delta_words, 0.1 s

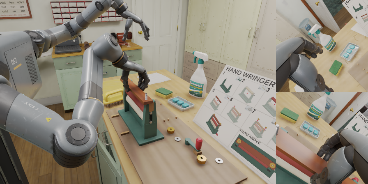R -19 303 711, 4 100 5, 91 -6 42, 40, tips 16 12 124, 25 69 125, 6 69 125, -14 68 121. L -15 136 942, 0 100 0, -98 0 -18, 96, tips 17 13 122, 29 -106 123, 6 -107 125, -18 -107 121. Base. Camera 503, -1 42 91, 100 2 0

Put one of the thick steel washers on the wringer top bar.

R up 15 tipaway 0 open 12t500499500i501510500m500510500r499511500 L right 0 B500500500
